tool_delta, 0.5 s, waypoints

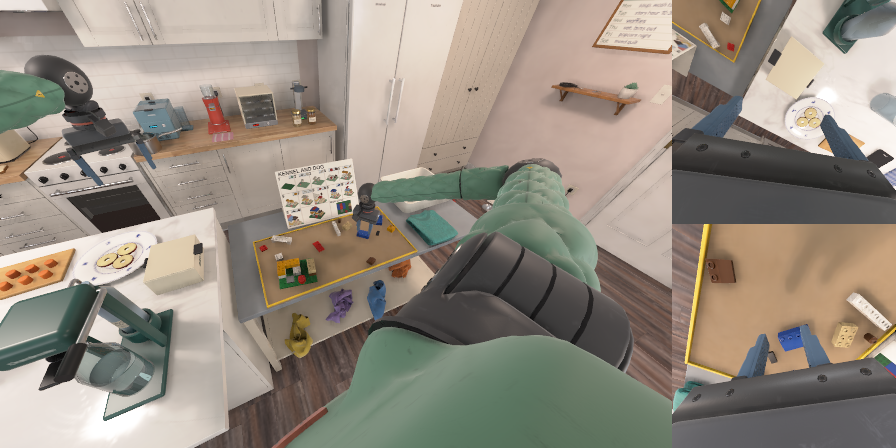R 135 749 752, 0 100 0, -90 0 43, 45. L -563 314 534, 0 100 0, -71 0 -70, 110. Camera 847, 0 69 73, 100 0 0

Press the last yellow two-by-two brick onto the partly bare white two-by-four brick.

R359399523500500535500 L500500500
